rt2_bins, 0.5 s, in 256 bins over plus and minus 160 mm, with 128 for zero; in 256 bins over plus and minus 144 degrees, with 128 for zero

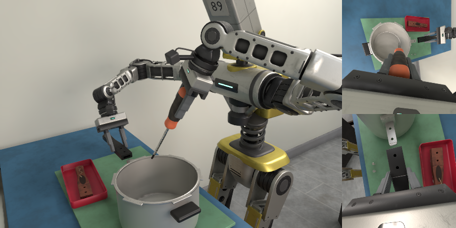R 460 -188 135, -2 50 -87, 100 3 -1, 41. L 402 146 369, 28 -38 -88, -37 -89 27, 35. Base. Camera 766 728 611, -47 -81 -35, -86 52 -3

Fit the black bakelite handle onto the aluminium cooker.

0 128 134 123 128 128 128 184 128 128 128 128 128 128 197 128 128 128
